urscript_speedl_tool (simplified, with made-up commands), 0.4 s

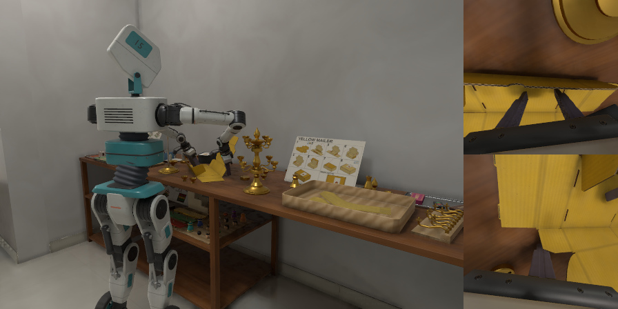R -21 458 1905, 13 88 45, -27 -41 87, 0. L -240 464 2074, 40 88 25, -53 0 85, 69. Base. Camera 483, 0 17 99, 100 0 0

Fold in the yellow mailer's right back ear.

right: speedl(in_tool([0.178, 0.053, -0.045, 0.07, -0.11, -0.04]), a=5)
right: rq_move(255)
left: speedl(in_tool([0.000, 0.000, 0.000, 0.00, 0.00, 0.00]), a=5)
left: rq_move(117)
set_base([0.000, 0.000, 0.000])
